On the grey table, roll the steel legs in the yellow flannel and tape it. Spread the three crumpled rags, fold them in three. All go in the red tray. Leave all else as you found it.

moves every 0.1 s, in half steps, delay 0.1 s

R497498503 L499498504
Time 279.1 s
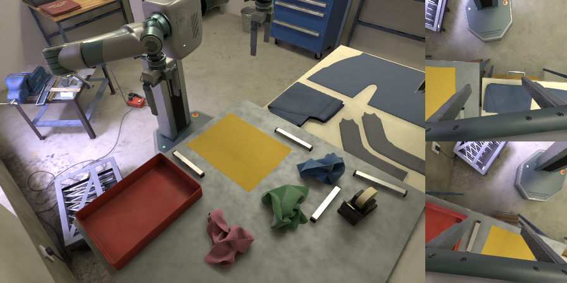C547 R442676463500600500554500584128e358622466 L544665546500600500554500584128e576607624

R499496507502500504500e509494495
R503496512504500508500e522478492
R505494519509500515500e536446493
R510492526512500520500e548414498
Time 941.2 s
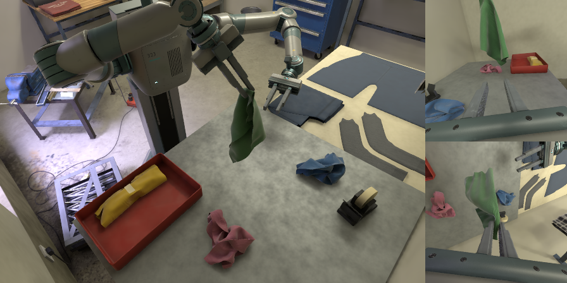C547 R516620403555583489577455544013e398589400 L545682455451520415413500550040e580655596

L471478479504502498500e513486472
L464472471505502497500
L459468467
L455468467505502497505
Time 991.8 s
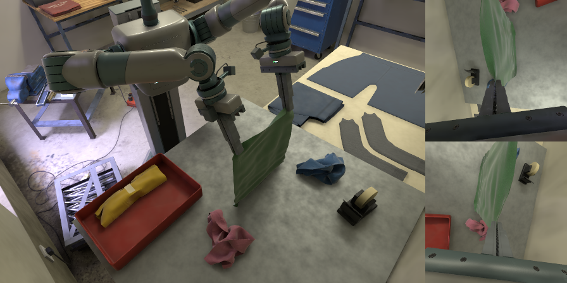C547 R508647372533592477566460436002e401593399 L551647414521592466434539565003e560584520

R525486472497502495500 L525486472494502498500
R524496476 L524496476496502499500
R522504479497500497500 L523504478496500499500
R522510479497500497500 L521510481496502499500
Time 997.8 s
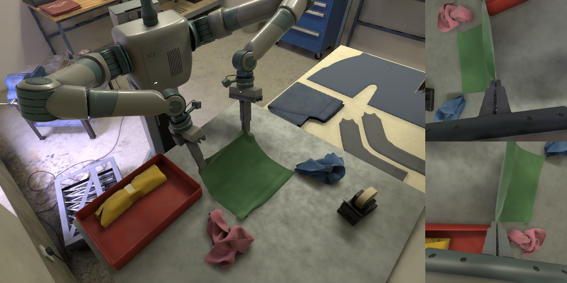C547 R478696398526595484567470432002e380607390 L520696440501592461433530568003e572601525

R468550533503500503500 L467550535502500504500
R467550535503500505500 L468550533502500504500
R467550532 L465552534502500504500e506534479
R465550534505500504500 L465552534502500504500e503532477
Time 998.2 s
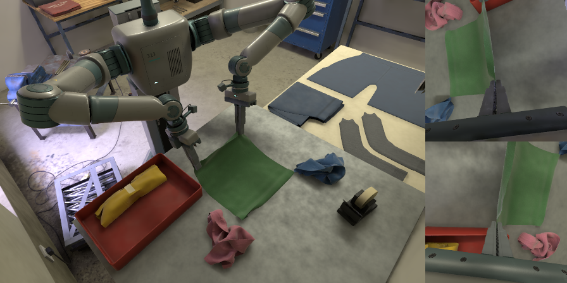C547 R472704404525596485568472432002e379611389 L514704446499592462432528568003e574607522

R467552532503500503500 L465550534502500504500
R467548532503500503500 L467548532
R469546532503500503500e505526494 L469544529503500503500
R472540529e504522495 L472542529503500503500
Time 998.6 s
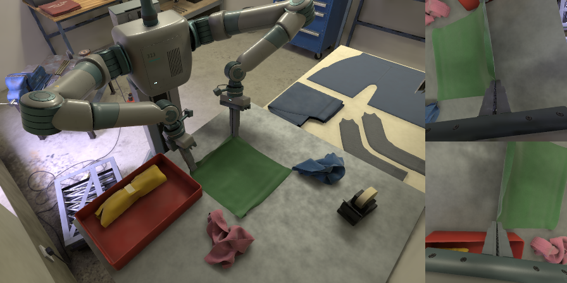C547 R467713409523596487568474431002e379616387 L509713451498593463432526569003e574612518

R474536526 L476536527503500503500
R477532522502500501500 L478530524
R481524521 L481524518
R486518514 L486518514
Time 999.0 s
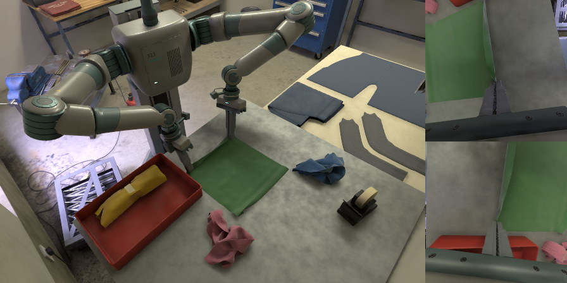C547 R463720413523597488568476431002e378620386 L505719455497593464432524569003e575619514

R488512511 L488514511
hold
R496502505 L496502505
hold
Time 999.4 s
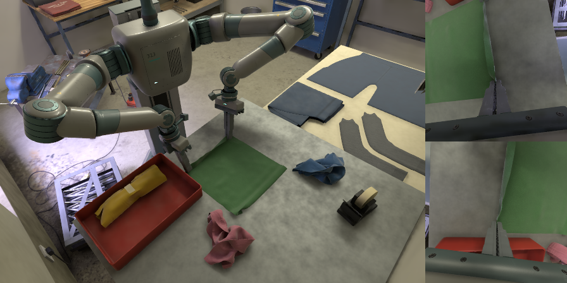C547 R462721415523597488568476431002e378622386 L504721456497593464432524569003e575621513

hold
hold
hold
R502498501499500502510 L499498502500500500510
R502498501499500502509 L502498501500500500508
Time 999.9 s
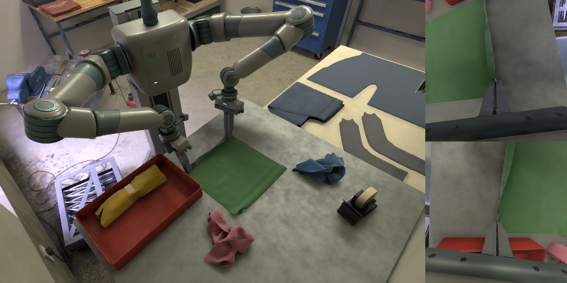C547 R461721415522597488568476431002e378622386 L504721457496593464432524569003e575621513

R502496501
R500496503500500503503 L502496501503500500503
R500496503502500504500
R499496504 L496496505504500501503
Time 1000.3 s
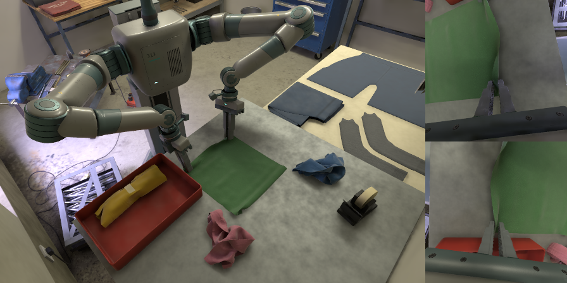C547 R462721415521597488569477431015e380621386 L504721457496594465432523569014e575621513

R495498506505500507500 L494498508509498502500
R490498510507500508503 L491498511510498503500e489482488
R487498513508500512500 L488498511515498504500
R486498514508500512500 L486500514517498504500
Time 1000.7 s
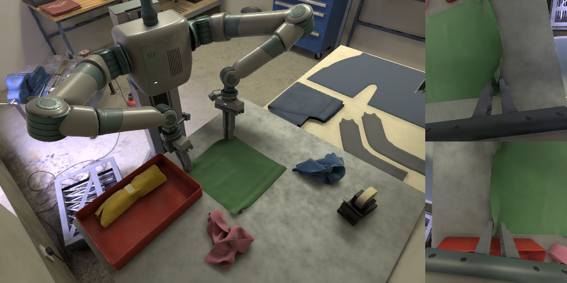C547 R461721416517598491570481431018e381620386 L503721457496595469431519570017e573618512

R485496516509500515500 L485496516522500505500
R486492517509500515505e522484505 L485492519522500505505
R487482516509500515500 L487482516520498503500
R492474514507500513506 L490474512520498501507
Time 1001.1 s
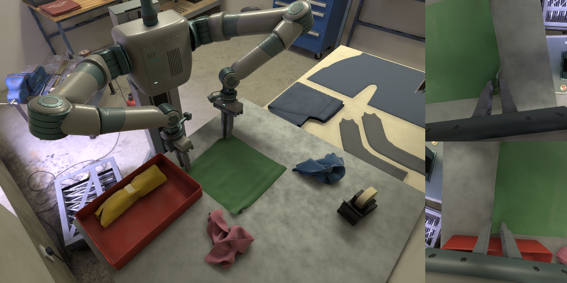C547 R459721418511599496571489430023e382619386 L501721459494598479430511571022e571615509

R495464509506502512500 L497464507518498499500
R502460504503502512506 L500460503518500497505e479460488
R511460496502500510500 L508460496515500497500e479460494
R518464487501500508504 L516464487514500496505e482466493
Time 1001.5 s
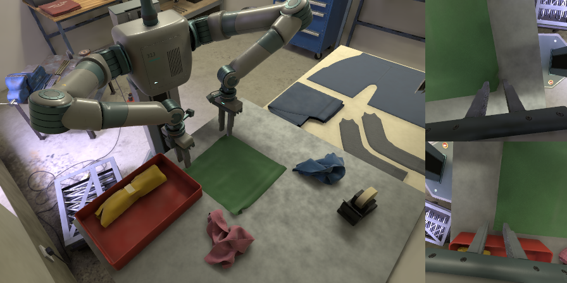C547 R458716419503600499570497429035e385615388 L500716461494599490429503571034e568609507

R526474480 L528472478511500496500e490482497
R534480471500500503505 L533480472508500493505
R540490466 L539490467507500495500
R543496463500500500503 L543498463505500494503
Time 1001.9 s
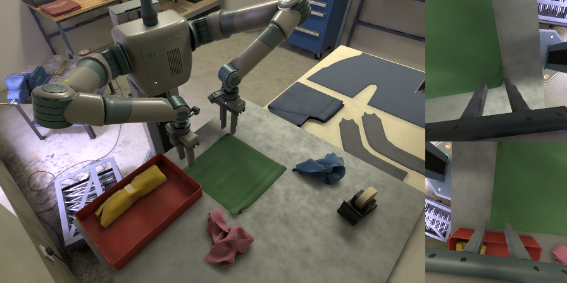C547 R463711415499600500571500429044e389612389 L505711457497600497429500571044e565605506

R541504461 L544504461504500495500
R540508463e528512500 L543508463504500495500
R539510464 L539510464
R536510468498500499504 L536512468500500497503
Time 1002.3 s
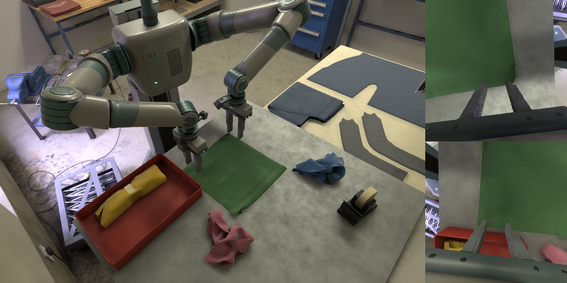C547 R469711409499600500571501429047e393614389 L511711451499600500430500571047e565606505

R532512469 L534512471498500499500
R530514473 L531514474
R525512479 L525512479
R518508484 L518510484
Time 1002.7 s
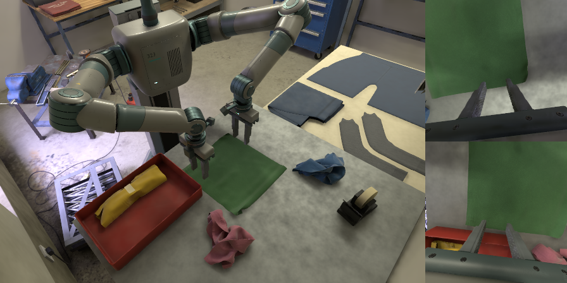C547 R475714404499600500571501429051e397616389 L517714446500600500430500571050e566609504

R510504490
L503500497
hold
hold
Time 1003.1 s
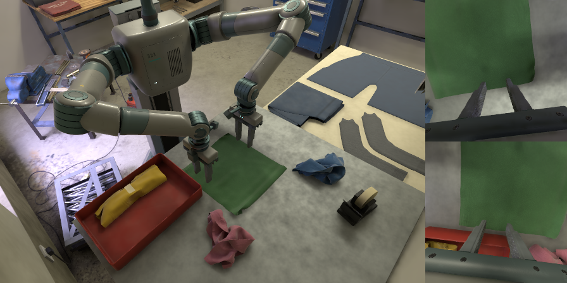C547 R477715401499600500571500429051e399617388 L519715443500600500430500571050e567611504

R494516508500496500500 L491514508500496500500e494506488
R491532511501494498500 L483532515500494500500e496508486
R488542511 L482542516e495518481
R491540508 L486540512
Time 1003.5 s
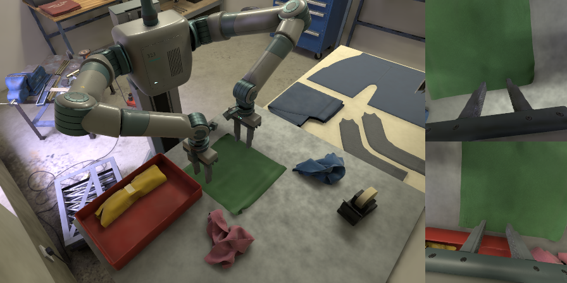C547 R477719402500600500572500431051e399620388 L518719445500600500428500569050e566612502

R493530505 L492530507
R496522505 L496520505
R499510502 L497510503
hold
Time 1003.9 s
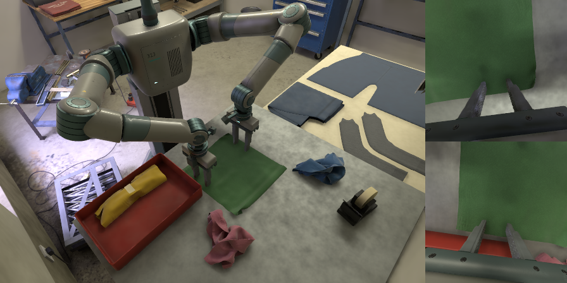C547 R476723403500600501572500431051e399622387 L517723445500600500428500569050e566614501

hold
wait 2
R500502503 L499502502
R499504502
R499506502 L499504502
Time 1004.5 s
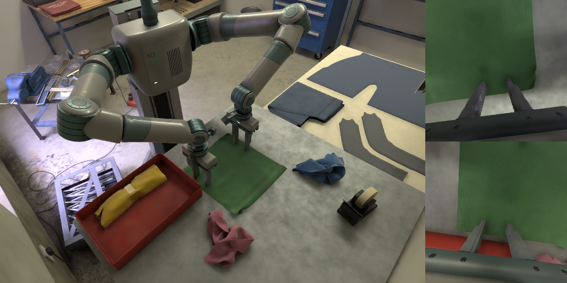C547 R476724403500600500572500431051e399623387 L517724445500600500428500569050e566615501

R499506502498500499495 L500502503500500500496
R499508502 L500502503
L499502502
L499504502
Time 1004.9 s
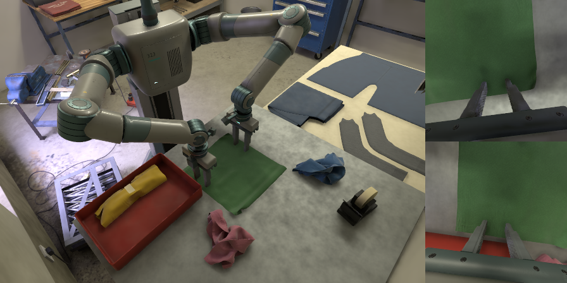C547 R476725403501600500572499431046e399623387 L517725446500600500428500569046e566615501

R499506502 L500506500
hold
R499506502500500500500
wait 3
L499504502
hold
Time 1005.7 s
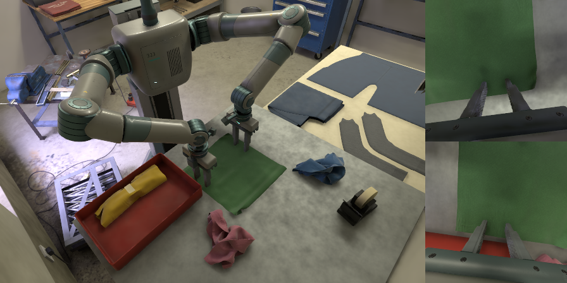C547 R476725403500600500572500431046e400623387 L517725446500600500428500569046e566615500

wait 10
L500506500
hold
hold
L499504502
hold
hold
hold
hold
hold
L499506502
hold
hold
L500504500
hold
hold
L499506502
hold
L499504502
hold
hold
hold
L499506502
hold
L499504502
hold
hold
L499506502
hold
R497506503500500500493 L499504502500500500493
hold
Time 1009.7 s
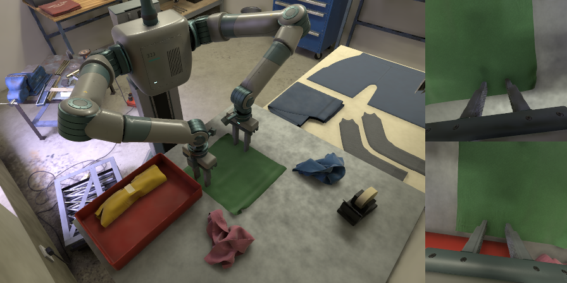C547 R476725403500600500572500431045e400623387 L517725445500600500428500569046e566615500

hold
hold
R499506502500500500495 L499506502500500500494
hold
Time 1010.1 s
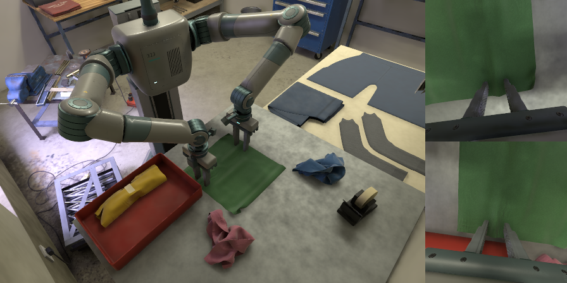C547 R476725403500600500573500431034e400623387 L517725445500600500428500569033e566615500

R499506502500500500494 L500504500500500500494
hold
R499508502500500500494 L500506500499500502495
R499506502
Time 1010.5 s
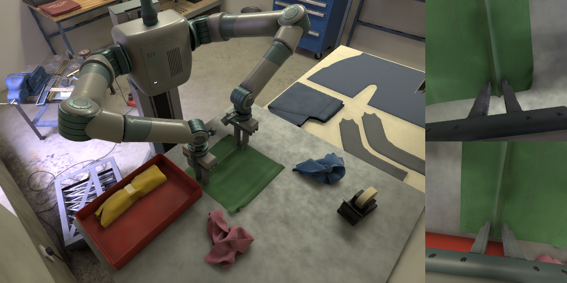C547 R476725403500600500573500431022e400623387 L517725445500600500428500569023e566615500

R499506502501500498494 L500504503500500500493
hold
R499506502500500500494 L499506502500500500495
R499506502500500500500
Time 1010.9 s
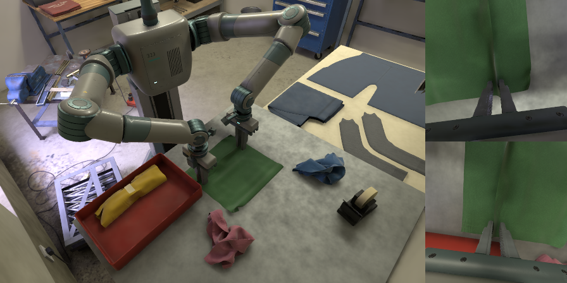C547 R476725403500600500573500431011e399623387 L517725445500600500428500569011e566615500

R499506502500500500496 L499504502500500500496
hold
hold
hold
